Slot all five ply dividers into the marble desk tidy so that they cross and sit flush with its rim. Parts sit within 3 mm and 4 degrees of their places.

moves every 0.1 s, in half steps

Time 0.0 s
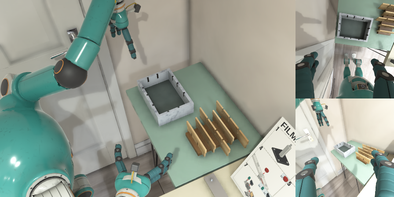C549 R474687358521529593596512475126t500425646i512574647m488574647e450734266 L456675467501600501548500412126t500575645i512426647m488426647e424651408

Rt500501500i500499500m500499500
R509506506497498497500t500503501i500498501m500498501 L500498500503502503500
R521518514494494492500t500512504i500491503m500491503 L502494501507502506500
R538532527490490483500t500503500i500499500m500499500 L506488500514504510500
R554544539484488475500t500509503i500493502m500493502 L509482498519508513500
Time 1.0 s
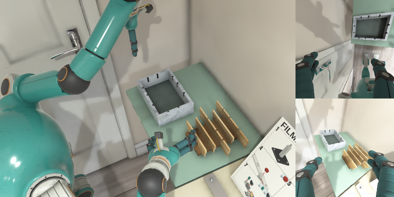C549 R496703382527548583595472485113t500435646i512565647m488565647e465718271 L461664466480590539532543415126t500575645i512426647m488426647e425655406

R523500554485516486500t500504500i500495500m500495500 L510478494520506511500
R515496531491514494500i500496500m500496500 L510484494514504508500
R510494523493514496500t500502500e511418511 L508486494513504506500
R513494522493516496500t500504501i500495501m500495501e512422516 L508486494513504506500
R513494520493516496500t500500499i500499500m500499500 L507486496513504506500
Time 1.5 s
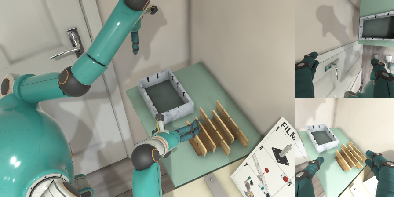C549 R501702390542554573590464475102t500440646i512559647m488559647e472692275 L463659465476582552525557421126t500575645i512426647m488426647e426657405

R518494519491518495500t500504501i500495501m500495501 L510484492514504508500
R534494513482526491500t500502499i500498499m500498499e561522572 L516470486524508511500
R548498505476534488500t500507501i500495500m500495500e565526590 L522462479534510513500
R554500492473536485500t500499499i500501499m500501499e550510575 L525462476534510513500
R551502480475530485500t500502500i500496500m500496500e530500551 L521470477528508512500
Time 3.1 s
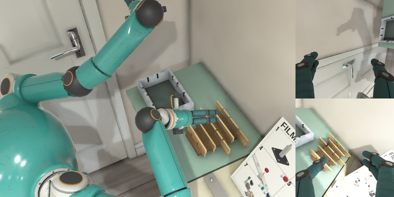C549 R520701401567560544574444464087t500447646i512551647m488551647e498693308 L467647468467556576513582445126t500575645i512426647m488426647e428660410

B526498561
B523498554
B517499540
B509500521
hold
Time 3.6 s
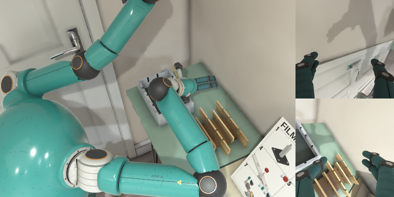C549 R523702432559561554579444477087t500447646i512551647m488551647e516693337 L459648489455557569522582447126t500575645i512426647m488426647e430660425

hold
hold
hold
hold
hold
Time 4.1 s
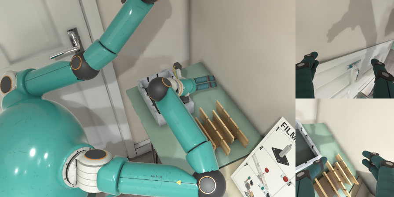C549 R522702432559560554579444477087t500447646i512551647m488551647e516693336 L459648489455556569522582447126t500575645i512426647m488426647e430660425

hold
R504504499498498501500t500501500
R509508496495498505500t500507500i500495500m500495500
R512512495492496506500t500504500i500497500m500497500
R516514494490494508500t500504500i500495500m500495500
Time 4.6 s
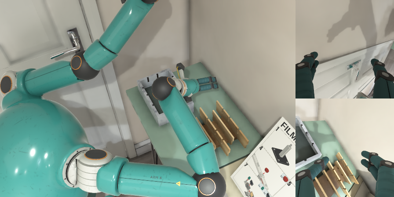C549 R524704431555565553582446481080t500452646i512548647m488548647e516693335 L458647489455556569522582447126t500575645i512426647m488426647e430660425

R521518491485492509500i500495500m500495500
R523520490483492510500t500505500
R526524488482492512500t500502500i500495500m500495500
R528526489482490514500t500505500i500495500m500495500
R530526489480490513500t500502500i500495500m500495500
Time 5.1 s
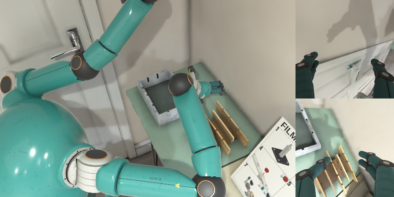C549 R530710428543578546588453496068t500456646i512541647m488541647e515693333 L458647489455556569522582447126t500575645i512426647m488426647e430660425

R530526489480490513500t500504500i500495500m500495500
R528528489480490513500t500504500i500495500m500495500
R528528489480490511500t500508500i500495500m500495500
R527526491482490512500t500505500i500495500m500495500
R528526489480490513500t500505500i500495500m500495500
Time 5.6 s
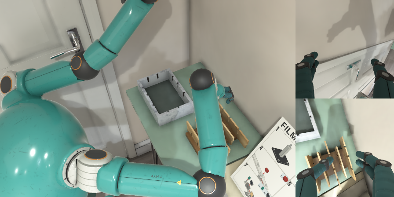C549 R538718425528590534593466513054t500464646i512534647m488534647e516694335 L458647489455556569522582447126t500575645i512426647m488426647e430660425

R528526489480490513500t500505500i500495500m500495500
R527526491480492511500t500505500i500495500m500495500
R527528491480492511500t500506500i500495500m500495500
R528526489480490511500t500506500i500495500m500495500
R530526489482490512500t500506500i500494500m500494500
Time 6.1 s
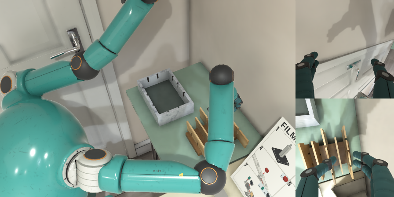C549 R545725421515597519595481526038t500472646i512527647m488527647e517696343 L459647489455556569522582447126t500575645i512426647m488426647e430660425

R530526489482490512500t500507498i500495499m500495499
R527526491480490511500t500516495i500487497m500487497
R525526492480492511500t500505500i500495500m500495500
R522522494485494509500t500502502i500497501m500497501
R519518493488494507500t500502500i500498500m500498500e500496523
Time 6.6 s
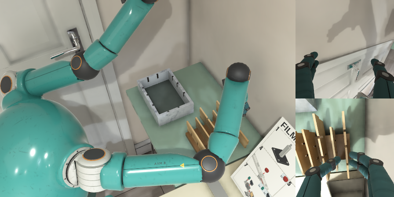C549 R551732418503600504593496535020t500481645i512519646m488519646e518697352 L459648489455556569522582447126t500575645i512426647m488426647e430660425

R514512493490496506500t500514494i500488496m500488496e500488516
R509508496493496504500t500501500i500499500m500499500e500488515
R505504497t500508497i500494498m500494498
R502502499t500494503i500503502m500503502
Rt500503499i500496499m500496499
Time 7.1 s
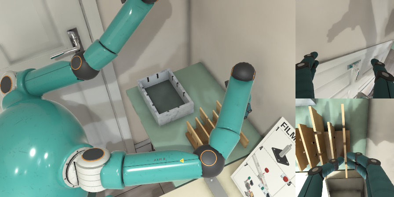C549 R553733417500600500593500538008t500488643i512513645m488513645e518695354 L459647489455556569522582447126t500575645i512426647m488426647e430660425

Rt500494503i500504502m500504502
Rt500503500i500498500m500498500
R499504502t500496502i500503501m500503501
R499508502i500502501m500502501
R501512502
R504516501
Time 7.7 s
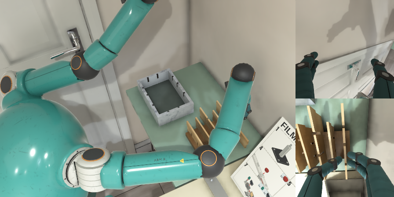C549 R553735418500600500593500538013t500485645i512515646m488515646e518696355 L458647489455556569522582447126t500575645i512426647m488426647e430660425

R502522501
R501522502
R499522502
R500520500
R500516500
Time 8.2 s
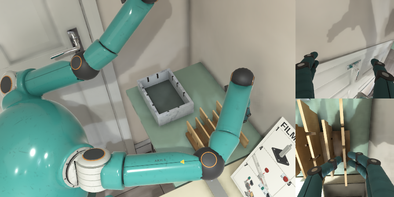C549 R553740418500600500593500538013t500484645i512515647m488515647e518698354 L458647489455556569522582447126t500575645i512426647m488426647e430660425

R500510500
hold
hold
Rt500504500i500496500m500496500
Ri500495500m500495500
Rt500504500i500495500m500495500
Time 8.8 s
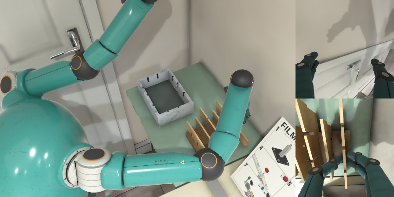C549 R553742418500600500593500538008t500487645i512512647m488512647e518699354 L458647489455556569522582447126t500575645i512426647m488426647e430660425

Rt500504500i500495500m500495500
Rt500504500i500495500m500495500
Rt500499500i500497500m500499500
Rt500507496i500494497m500494497
Rt500516492i500489494m500489494
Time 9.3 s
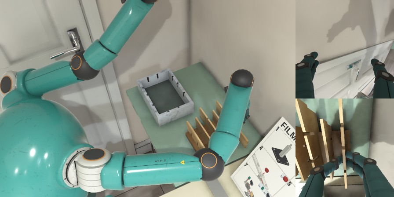C549 R553742418500600500593500538003t500488645i512508647m488509647e518699354 L458647489455556569522582447126t500575645i512426647m488426647e430660425

Rt500522488i500485492m500485492
Rt500520490
Rm500485493
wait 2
R500486500
R500470500
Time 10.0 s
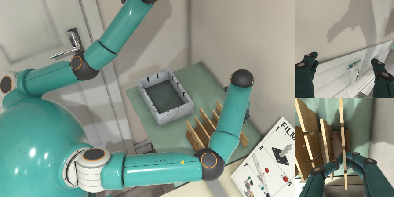C549 R553741418500600500593500538000t500491645i512508646m488508646e518699354 L459647489455556569522582447126t500575645i512426647m488426647e430660425

R500446500
R497428503e499450510
R481422516e495438509
R461430529e496442515
R436458545e496464522
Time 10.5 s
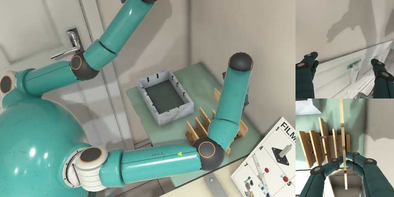C549 R549724421500600501593500538000t500491645i512508646m488508646e517687357 L458647489455556569522582448126t500575645i512426647m488426647e430660425

R421486556499500498500e499488527
R413500562e498496532
R413500562e495484536 Le498500499
R413500562502500501500e492482539
R415500562502500499500
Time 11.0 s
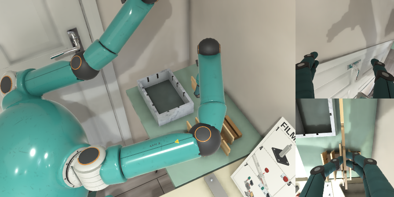C549 R527722438502600500593498538000t500491645i512508646m488508646e516683366 L458648489455556569522582447126t500575645i512426647m488426647e430660425

R413500564
R415500564
R413500562
R416502558502502499500
R423504554
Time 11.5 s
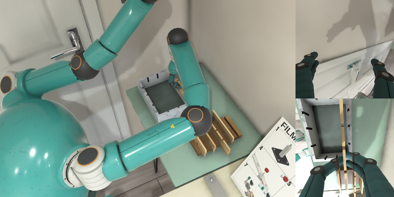C549 R504722455503600501593496537000t500491645i512508646m488508646e512683382 L459647489455556569522582447126t500575645i512426647m488426647e430660425

R436506547
R456510534
R474512520
R490510508
hold
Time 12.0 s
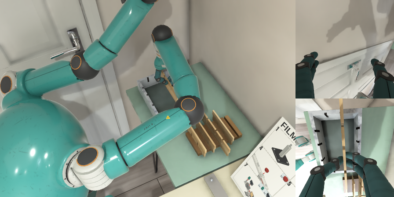C549 R494725463504600501593496537000t500491645i512508646m488508646e508684391 L459647489455556569522582447126t500575645i512426647m488426647e430660425

hold
hold
R502502501497498497500
R504506501495496497500
R502510501494498498500
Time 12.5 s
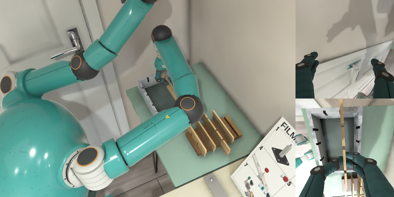C549 R494725463505600499592496538000t500491645i512508646m488508646e507684392 L458647489455556569522582447126t500575645i512426647m488426647e430660425

R500514500
R499514502
R499512504501500498500
R498512501
R498514499503500497500
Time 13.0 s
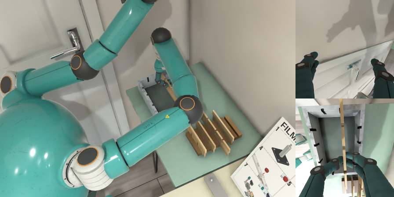C549 R494729463506600498592495538000t500491645i512508646m488508646e507685393 L458647489455556569522582447126t500575645i512426647m488426647e430660425

R499518496508500494500
R500520494510498492500
R497522495510498492500
R497520495508500494500
R497518497505500495500
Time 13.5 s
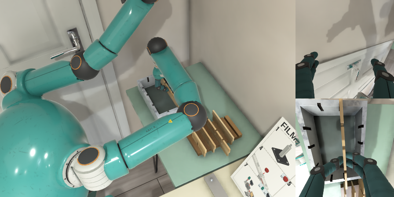C549 R494734462513599506591486538000t500491645i512508646m488508646e510688389 L458647489455556569522582447126t500575645i512426647m488426647e430660425

R498514499502500499500
R499510498
R497506497
R498502499499500504500
R500502500496500507500
